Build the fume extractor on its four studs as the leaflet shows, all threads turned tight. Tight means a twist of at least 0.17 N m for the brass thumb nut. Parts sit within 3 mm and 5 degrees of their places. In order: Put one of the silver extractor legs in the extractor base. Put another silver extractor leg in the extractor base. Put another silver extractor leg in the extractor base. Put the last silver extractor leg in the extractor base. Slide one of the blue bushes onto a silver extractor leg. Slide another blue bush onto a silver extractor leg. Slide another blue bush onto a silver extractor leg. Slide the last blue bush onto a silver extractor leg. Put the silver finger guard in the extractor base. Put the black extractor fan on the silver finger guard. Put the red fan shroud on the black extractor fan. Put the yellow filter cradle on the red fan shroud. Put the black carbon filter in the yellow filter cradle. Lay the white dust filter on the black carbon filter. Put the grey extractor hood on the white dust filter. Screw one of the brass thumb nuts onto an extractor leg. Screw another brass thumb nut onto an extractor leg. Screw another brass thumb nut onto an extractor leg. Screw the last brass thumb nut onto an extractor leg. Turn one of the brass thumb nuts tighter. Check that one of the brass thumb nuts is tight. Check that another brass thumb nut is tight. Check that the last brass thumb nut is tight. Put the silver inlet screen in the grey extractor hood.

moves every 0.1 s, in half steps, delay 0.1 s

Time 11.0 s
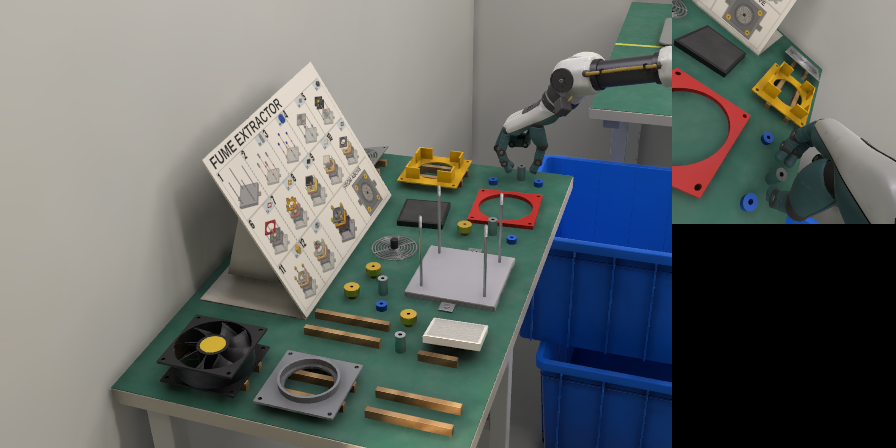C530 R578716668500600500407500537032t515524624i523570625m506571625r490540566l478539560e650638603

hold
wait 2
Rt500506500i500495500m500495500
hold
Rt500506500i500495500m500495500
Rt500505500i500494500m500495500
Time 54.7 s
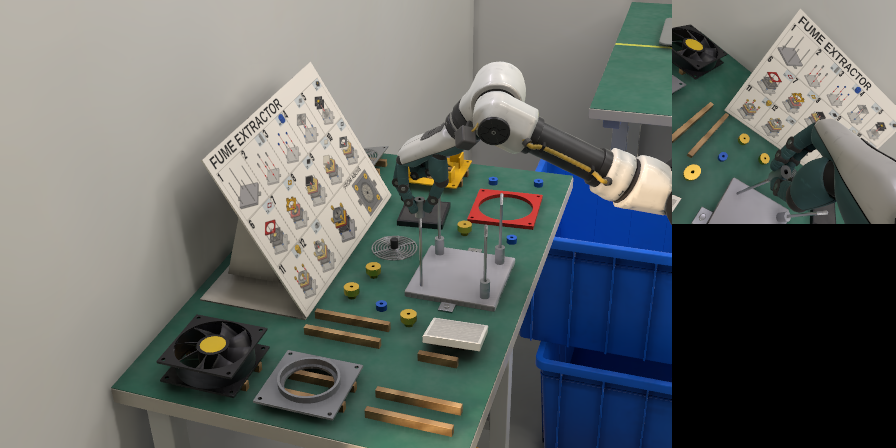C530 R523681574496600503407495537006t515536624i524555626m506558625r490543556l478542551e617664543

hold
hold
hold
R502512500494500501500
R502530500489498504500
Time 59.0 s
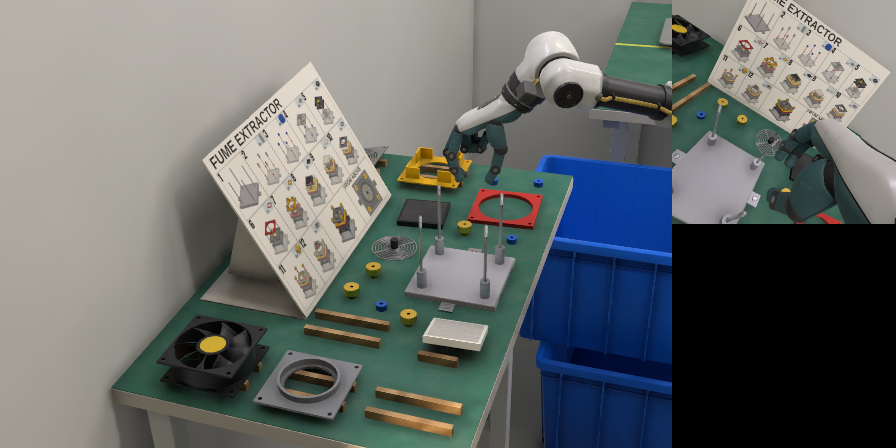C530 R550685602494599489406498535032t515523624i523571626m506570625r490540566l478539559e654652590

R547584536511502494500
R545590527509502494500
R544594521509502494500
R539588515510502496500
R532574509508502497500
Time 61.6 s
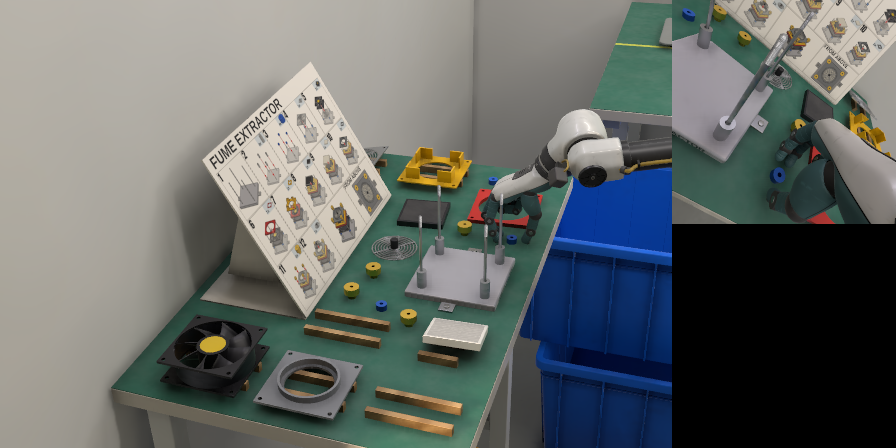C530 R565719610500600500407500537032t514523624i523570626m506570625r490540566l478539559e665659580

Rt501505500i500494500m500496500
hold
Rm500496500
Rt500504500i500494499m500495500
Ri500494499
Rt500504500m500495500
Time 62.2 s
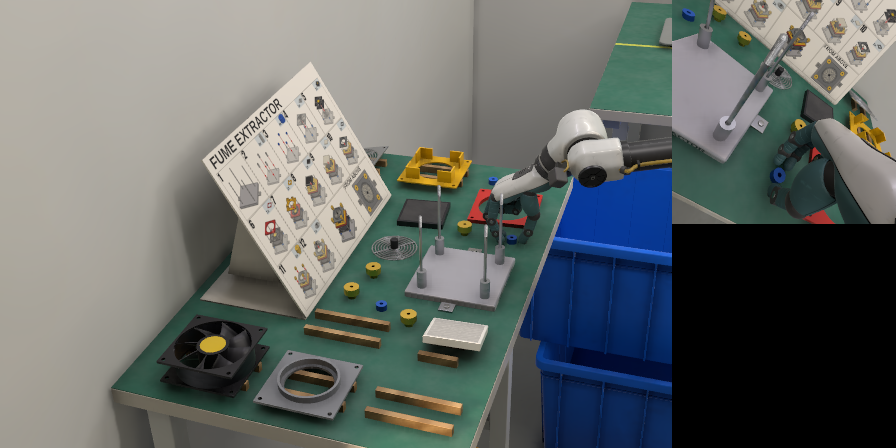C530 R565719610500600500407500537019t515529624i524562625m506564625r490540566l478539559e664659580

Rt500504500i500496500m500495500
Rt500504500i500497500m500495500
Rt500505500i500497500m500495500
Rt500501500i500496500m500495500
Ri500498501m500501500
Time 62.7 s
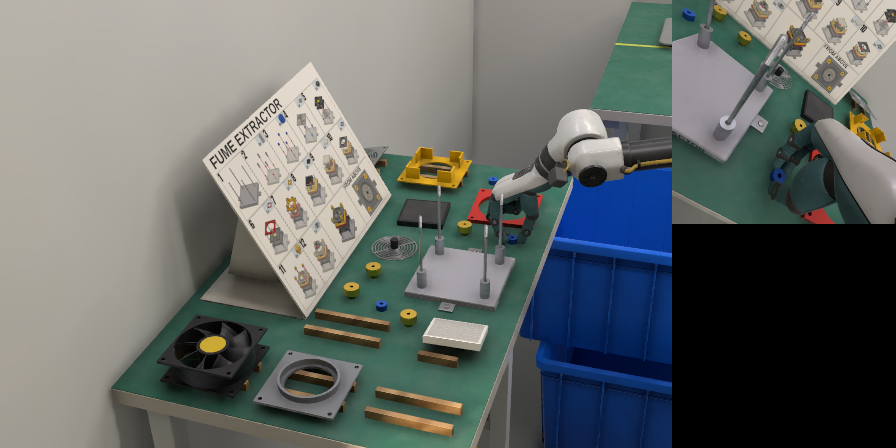C530 R565718610500600500407500537012t515531625i524557625m506558626r490540566l478539559e664659580

Rt500506498i500499499m500498498
Rt500511497i499498499m500497498r500500497l501500498
Rt501514496i499497498m500494498
Rm500494498l501500497
R498494498i499495498r500500497
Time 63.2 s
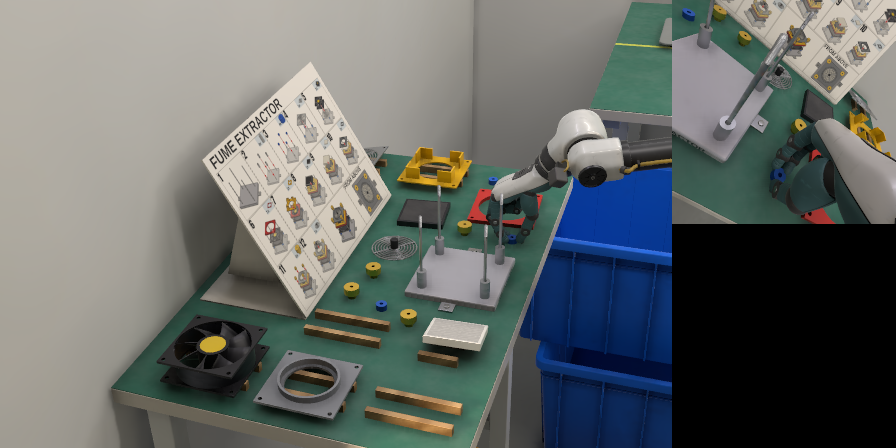C530 R565719610500600500407500537010t515533624i524558625m506558626r490540563l479539557e664659580

R498490498t501511497l500500498
R498482498m499493497r500500497l500500498
R500476498
R502474498r500500497l500501498
R502476498
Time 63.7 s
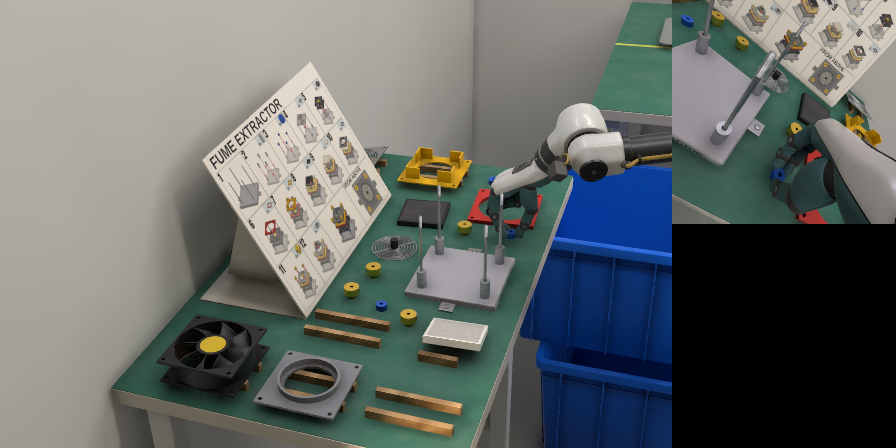C530 R565715610500600500407500537009t515534624i524558625m505557625r491540560l479540554e665657582

R500482498i499494498m500495498r500501497l500501498
hold
hold
Rr499501499l500501499
hold
R497486496
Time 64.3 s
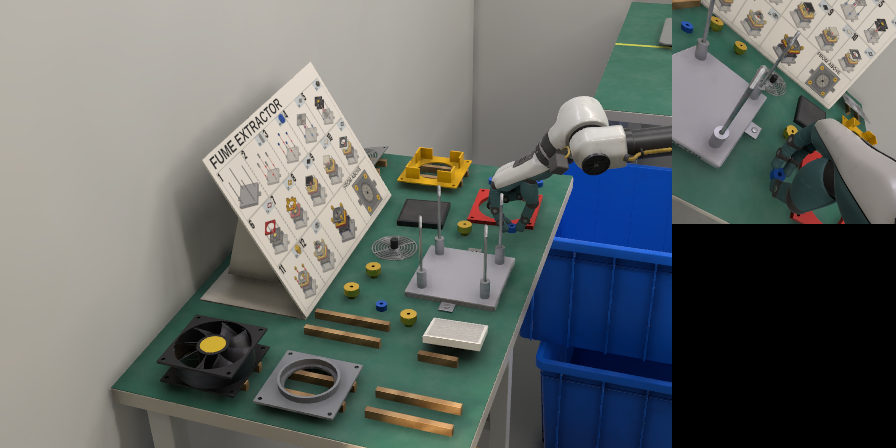C530 R565713610500600500407500537008t515534624i524557625m505557625r490541557l478541552e666656584

R493468493500498500500i498494498r500502499
R486444488500496500500
R479422483500494500500
R473406476500492500500
R472398470500492500500
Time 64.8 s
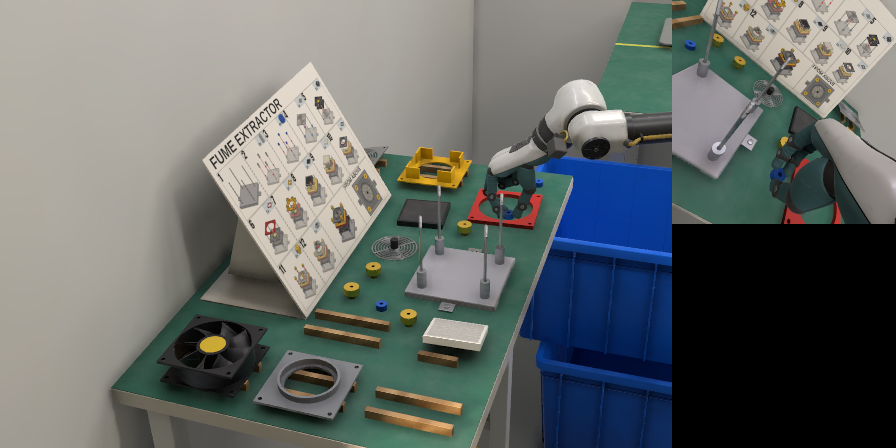C530 R562700608499600500406499534009t515534624i524558625m505557625r490543556l478542551e664652590

R471400462500492500500
R470404455500490500500
R471420438500488500500
R470440422500488500500
R471462406500486500500
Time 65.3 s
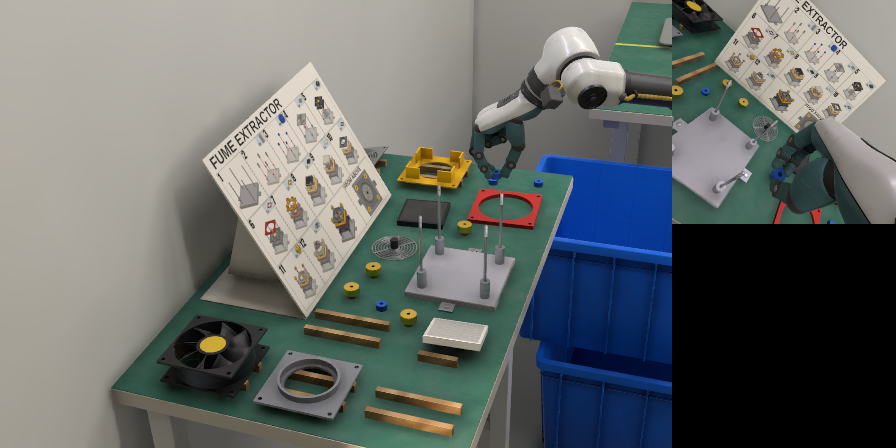C530 R554678596499600500403499525009t515534624i524558625m505557625r490543556l478542551e654655587

R474482397500486500500
R475500395500486500500
R476514399500488500500
R481524416500490498500
R490534443502492498500
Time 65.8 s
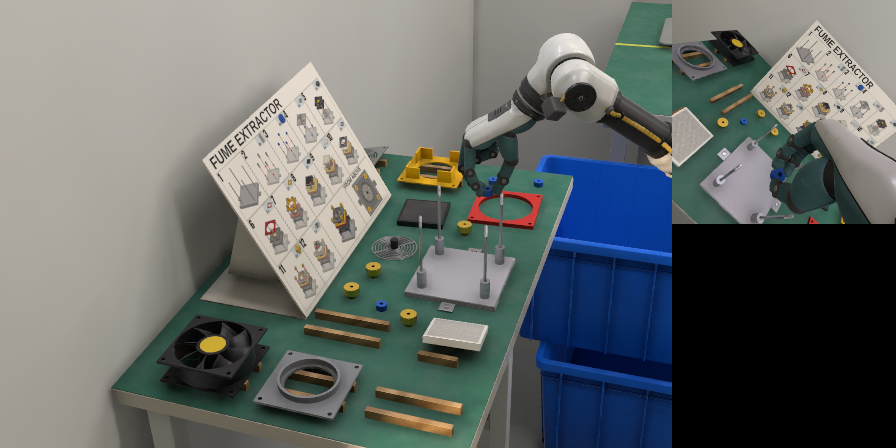C530 R548676571499600500401499514009t515534624i524558625m505557625r490543556l478542551e638670552

R495530470
hold
R500502498
hold
hold
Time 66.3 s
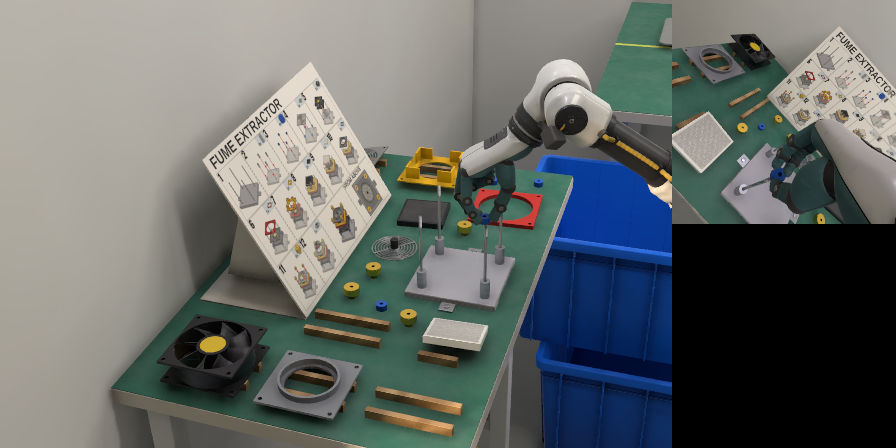C530 R546682566500600501401499511009t515534624i524558625m505557625r490543556l478542551e638671545

hold
hold
R502498498
hold
R502498498
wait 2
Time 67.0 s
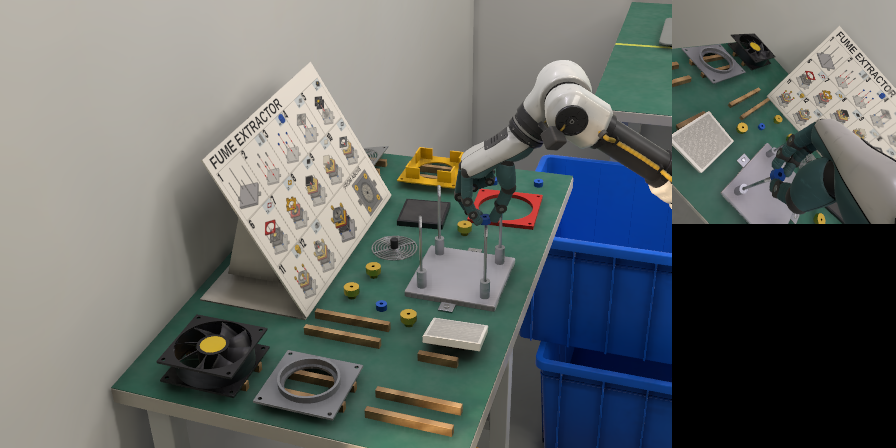C530 R547682566500600501401499512009t515534624i524558625m505557625r490543556l478542551e638671545

R503496495498500502500
Rt501510497i499493497
R503498495
R502502498
R502504498
R500504498
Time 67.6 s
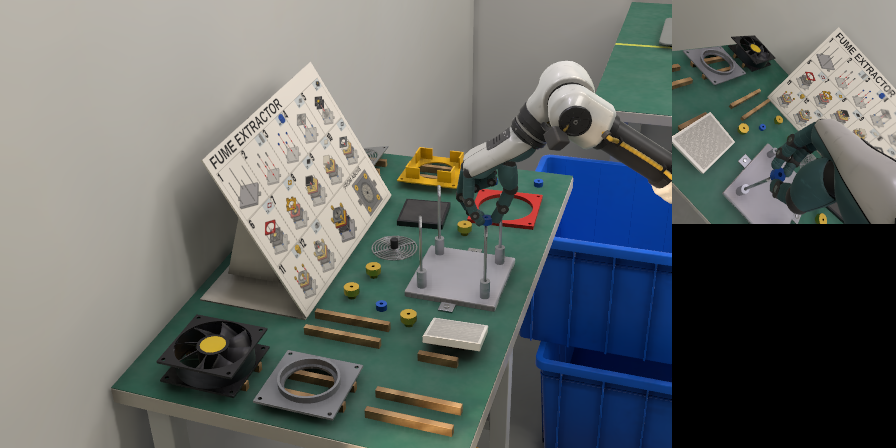C530 R547682565499600500401499512008t515533624i524557625m505557625r490543556l478542551e640671545

R500506498
R500508498
hold
hold
hold
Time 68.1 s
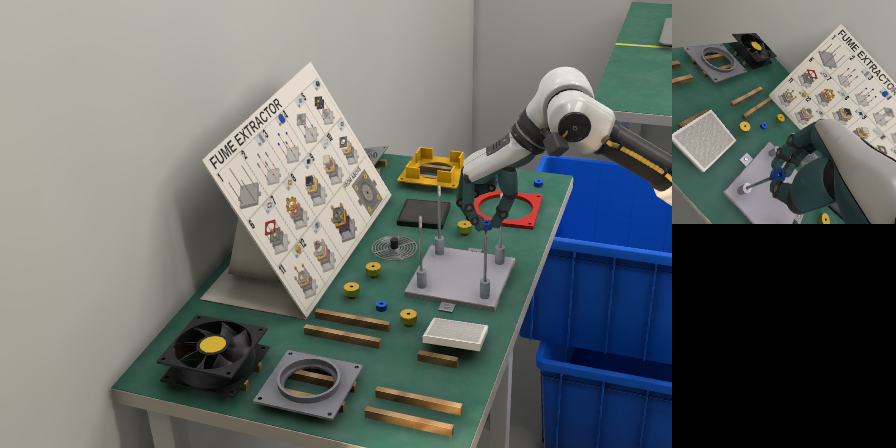C530 R547684565499600500401499512008t514533624i524557625m505557625r490543556l478542551e640671545

R499512496t503510497
R500530498498500500500
R502546500488500502500
R502554502478500502500
R501560504470500503500
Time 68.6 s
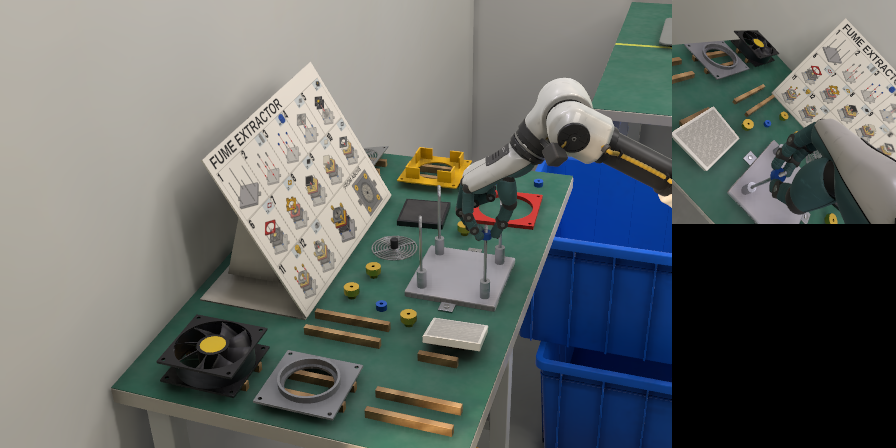C530 R547691565498600495401498512008t516533624i524557624m505557625r490543556l478542551e645671549

R501560504468500504500
R502556502474500505500
R502550500482500503500
R502540498
R502530498t501508498i498495499m500497499
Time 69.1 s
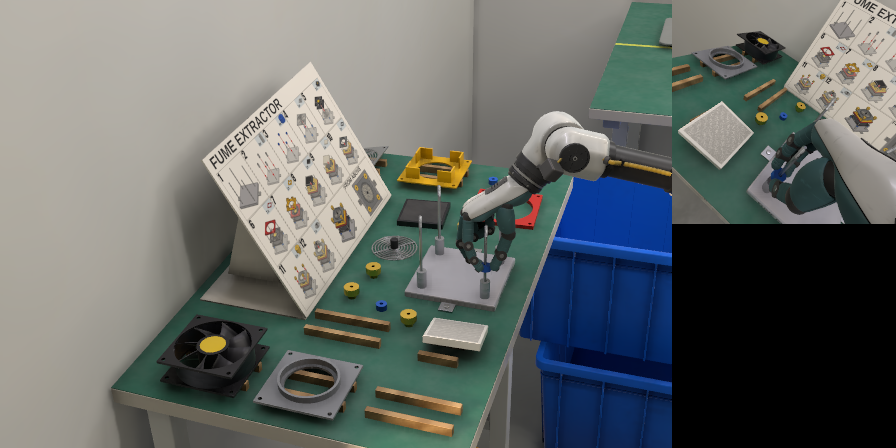C530 R547707566495596473401498512008t516533624i524557624m505556625r490543556l478542551e651669559

R501516496t500503500i499498500m500499500
Rt500499500i500501500m500501500
Rt500497500i501503499m500503500
R500500498t500495499i501505499m500505500
Rt500492500i500509500m500511500r500498503l501498502
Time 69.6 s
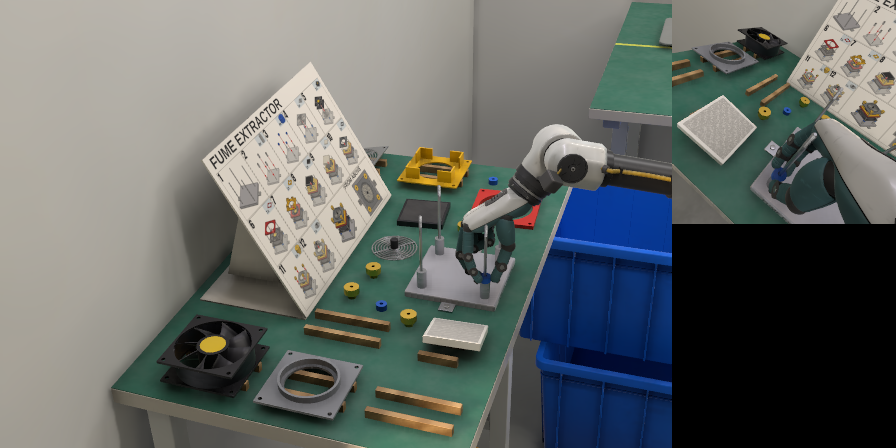C530 R547709565495596473401498512013t516531624i524559625m505559625r490543556l478542551e651670558

Rt500495500m501511500r500497504l500499503
Ri499505501m501506500r500498507l501498506
hold
Rr500500503l500500503
Rr500500502l500500502
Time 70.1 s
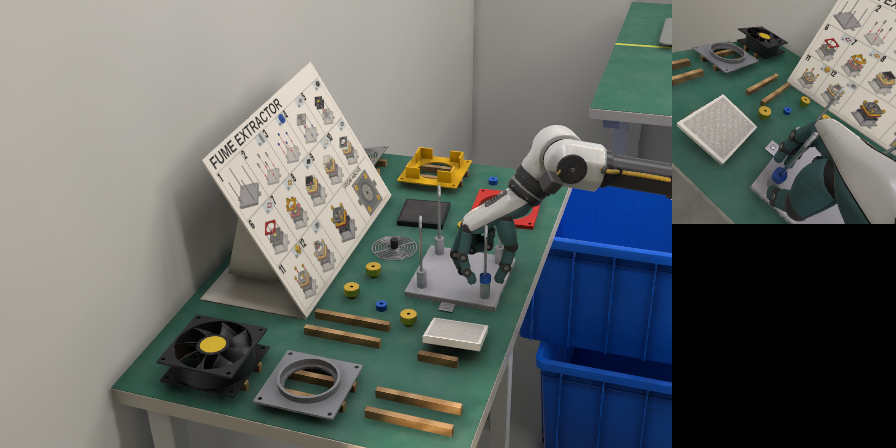C530 R547709565495596473401498512028t515525624i524568625m506569625r490541563l479539557e651670558

Rr500500502l500500502
hold
Rr500500502
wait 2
R490470488502506500500t500498500i500502500m500502500
R473440474506512499500
R455420465510516498500i500502500
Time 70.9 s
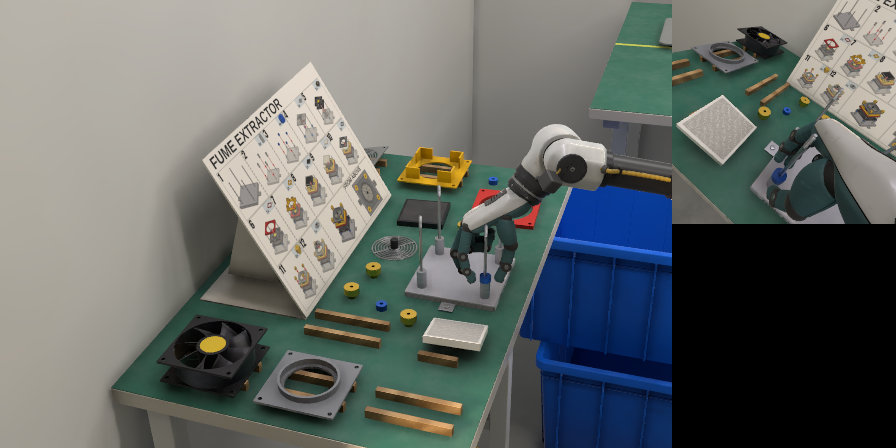C530 R546705564495596474401498514029t515525624i524569625m506569625r490540566l479539559e648670554

R443418465513520496500
R426424472513524496500
R413440481513524494500
R403470491515524493500
R400502499515526493500
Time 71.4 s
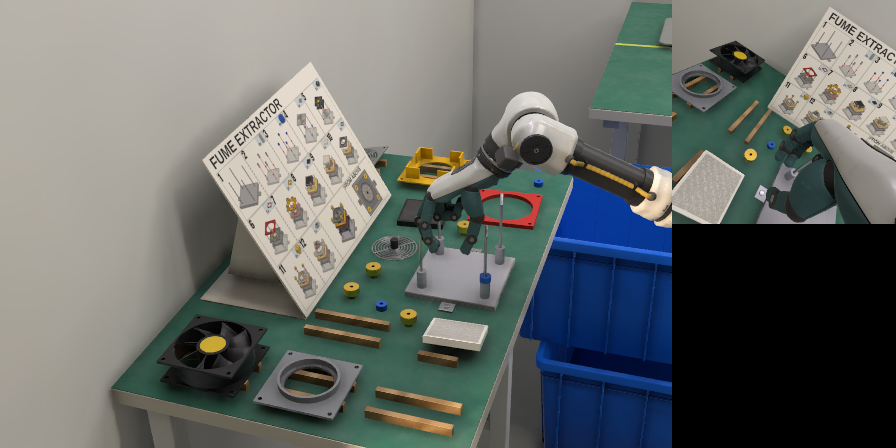C530 R528688558495599486406500533032t515523624i524570625m506570625r490540566l479539559e622667535

R414542507513526494500
R431570512511526496500
R450590515511524496500
R462594517510520496500
R475584517508516497500
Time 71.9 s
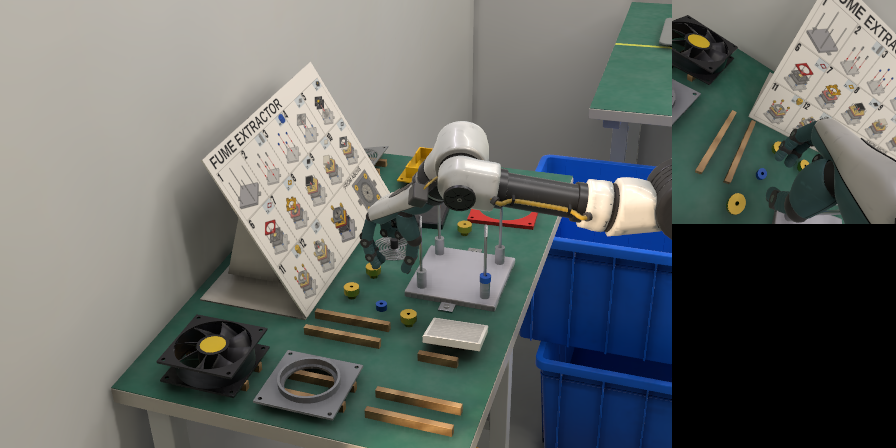C530 R508703562499600497415501553032t515523624i524570625m506570625r490541566l479539559e607658532

R484568515506514499500
R495540507
R500514502
R502500500
hold
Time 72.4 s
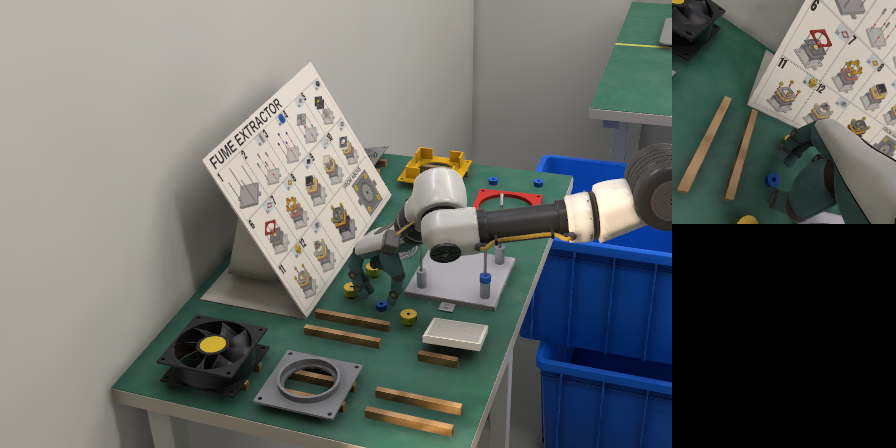C530 R505715564500600500419500559032t515523624i524570625m506570625r490540566l479539559e603656534

hold
hold
hold
R504496499
hold
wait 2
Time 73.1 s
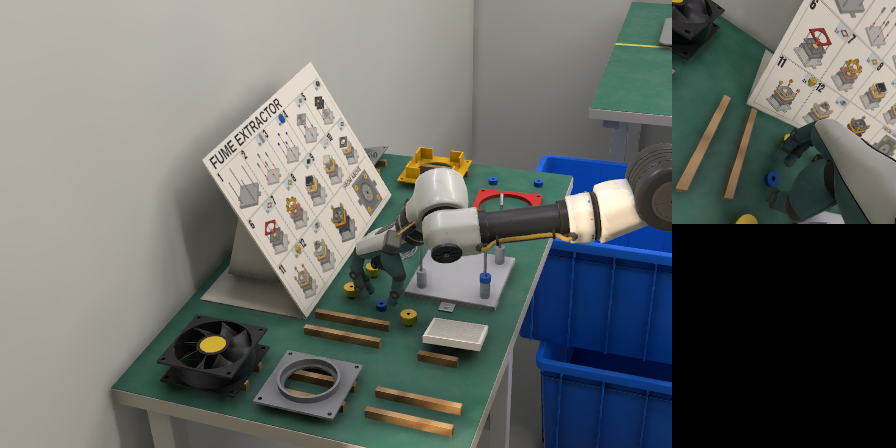C530 R505715565500600500419500559032t515523624i524570625m506570625r490540566l479539559e603656534

R504502497500502500500
R504508497
R504512497
R504512497
R502508498
R502504498
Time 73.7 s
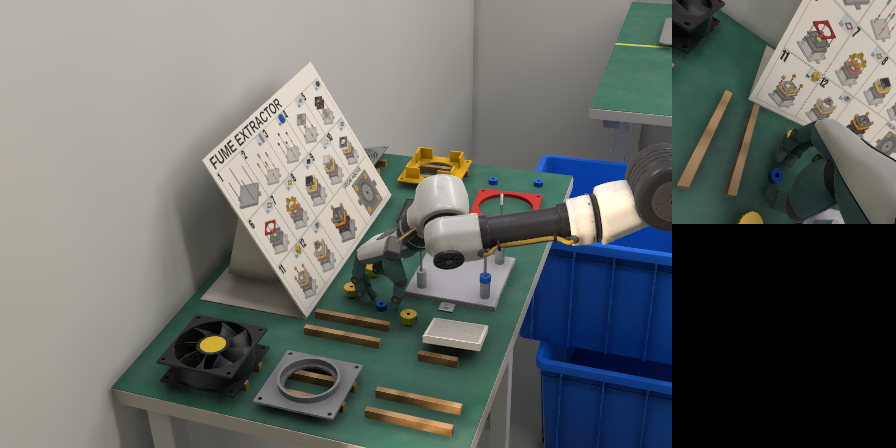C530 R506718564500600500420500560032t515523624i524570625m506570625r490540566l479539559e603656534

hold
hold
Rt500505500i500495500m500496500
hold
Ri500495500m500496500
Rt500504500i500495500m500496500
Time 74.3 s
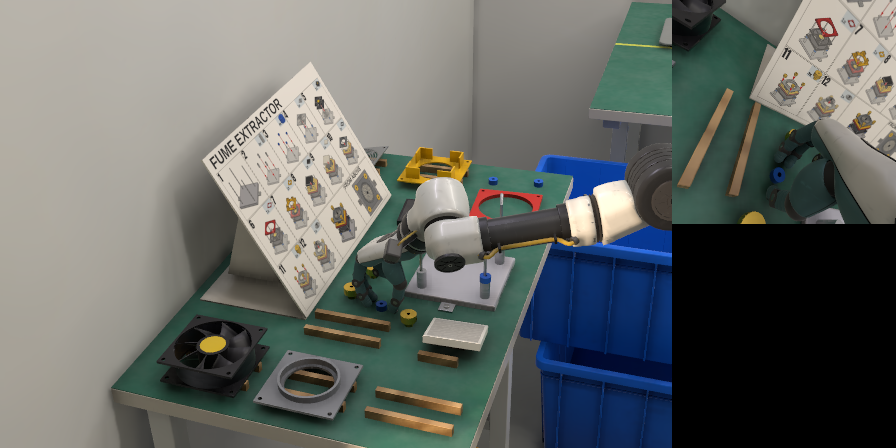C530 R506719564500600500420500560025t515526624i524566625m506567625r490540566l479539559e603656534

Rt500504500i500495500m500496500
Rt500505500i500495500m500496500
Rt500505500i500494500m500496500
Rt500505500i500495500m500496501
Rt500506500i500494500m500496501
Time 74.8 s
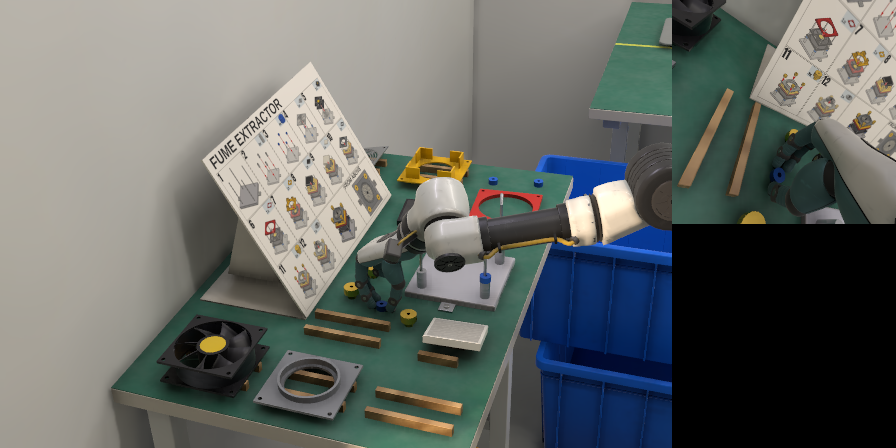C530 R506719564500600500420500560015t515530625i524559626m506561625r490540566l479539559e603656534

Rt500501499i500499499m500495500
Rt500501499m500494499
Rm500496499
Rt500509498i499495499m500499499
Rt500513497i499493499m500498498r500500497l500500498
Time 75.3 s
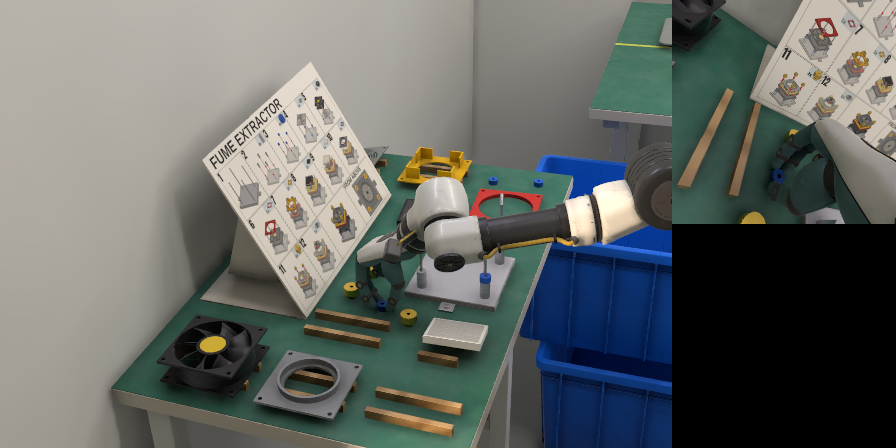C530 R506719564500600500420500560012t515530625i524558625m506556626r490540566l479539559e603656534

Rt501517496i498492498m500496498
R502494498r500500497l501500497
R502490498t501511497r500500497
R502482498t501511497m499494497r500500497l501501498
R502474498r500500497l501500498
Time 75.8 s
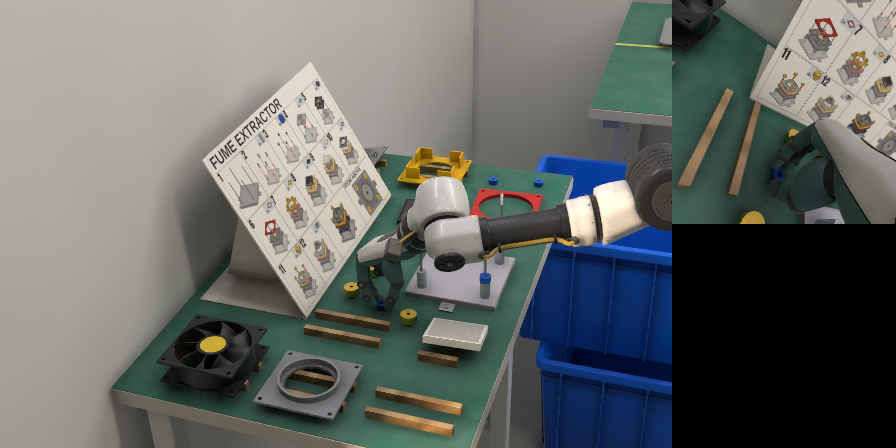C530 R506718564500600500420500560009t515533625i524557626m507558626r490540562l479540556e603656534

R502472498r500500497l500500498
R502474498
R502482498m500495498r500501497l500500498
hold
hold
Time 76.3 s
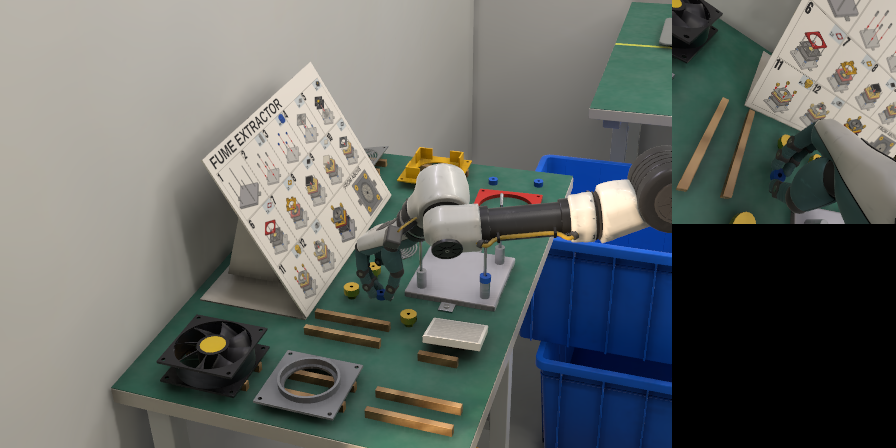C530 R506713564500600500420500560009t515533625i524557626m506557625r490541558l479540553e604657533

Rr499501499l500501499
hold
R499486504
R496466513t500512497r500501499l500501499
R498440523
R504418532498500500500
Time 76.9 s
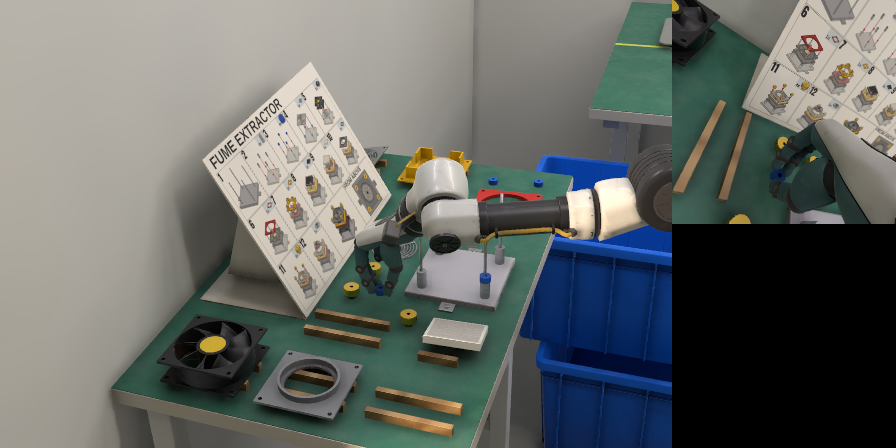C530 R505709566500600500420500560009t515533625i524557626m506557625r490542556l478541552e603656535

R516404534
R530398531
R549404522r500501500
R566412517500500500500t500513496
R568440508
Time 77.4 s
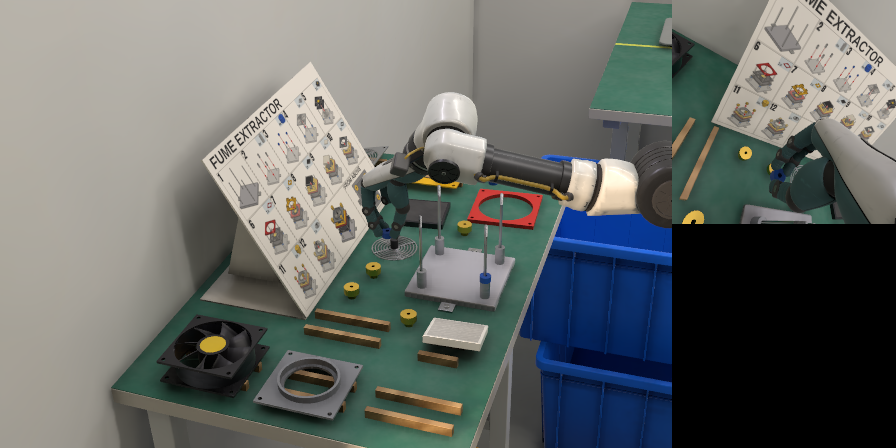C530 R512685574499600499420500560009t515533625i524557626m506557625r490543556l478542551e608659539

R556478504
R533504502
R514506500t501511497i499493498m500495498
R504500497498500500500t500509497i499494498m500496498
hold
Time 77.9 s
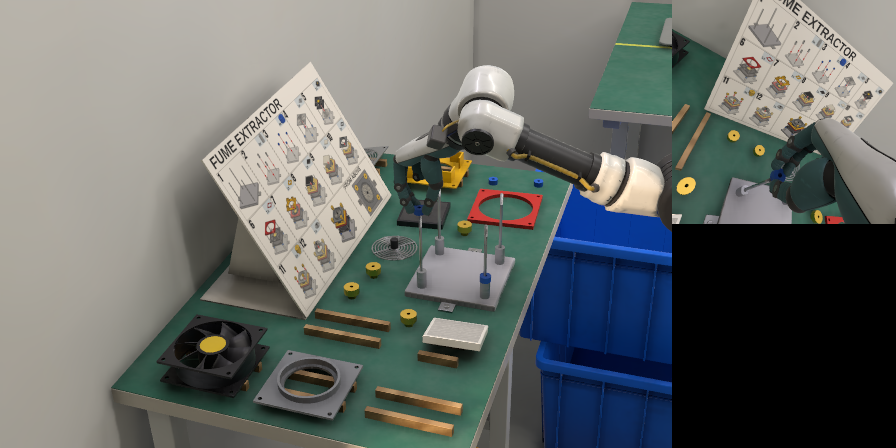C530 R522682575499600499420500560009t515533625i524557626m506557625r490543556l478542551e613662540

hold
hold
R504498497498500498500
hold
R502500498
